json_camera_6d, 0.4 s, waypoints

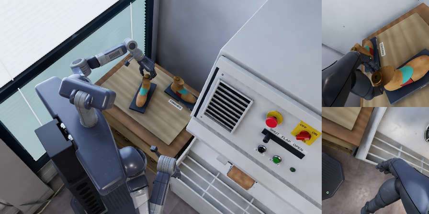R 14 337 1459, -39 66 64, 71 -23 67, 96, tips 15 -12 123, 21 106 124, 4 106 125, -13 107 122, -28 104 102. L -84 -190 1838, -5 50 87, -91 -38 16, 36, tips 16 -21 124, 24 -72 126, 7 -73 125, -10 -40 62, -21 -39 57. Base. Camera 1666, 6 -50 -86
{"right": {"position": [0.014, 0.337, 1.459], "rotation": [-0.587, -0.717, 0.376, 0.707, -0.229, 0.669], "gripper": 0.096, "thumb": [0.015, -0.012, 0.123], "index": [0.021, 0.106, 0.124], "middle": [0.004, 0.106, 0.125], "ring": [-0.013, 0.107, 0.122], "little": [-0.028, 0.104, 0.102]}, "left": {"position": [-0.084, -0.190, 1.838], "rotation": [-0.410, 0.780, -0.474, -0.911, -0.378, 0.165], "gripper": 0.036, "thumb": [0.016, -0.021, 0.124], "index": [0.024, -0.072, 0.126], "middle": [0.007, -0.073, 0.125], "ring": [-0.010, -0.040, 0.062], "little": [-0.021, -0.039, 0.057]}, "base": [0.000, 0.000, 0.000]}

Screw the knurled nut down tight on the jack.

{"right": {"position": [0.014, 0.337, 1.458], "rotation": [-0.587, -0.716, 0.376, 0.707, -0.229, 0.669], "gripper": 0.096, "thumb": [0.015, -0.012, 0.123], "index": [0.021, 0.106, 0.124], "middle": [0.004, 0.106, 0.125], "ring": [-0.013, 0.107, 0.122], "little": [-0.028, 0.104, 0.102]}, "left": {"position": [-0.084, -0.193, 1.832], "rotation": [-0.409, 0.780, -0.473, -0.911, -0.378, 0.164], "gripper": 0.059, "thumb": [0.015, -0.009, 0.124], "index": [0.024, -0.084, 0.126], "middle": [0.006, -0.085, 0.125], "ring": [-0.010, -0.040, 0.066], "little": [-0.021, -0.039, 0.059]}, "base": [0.000, 0.000, 0.000]}
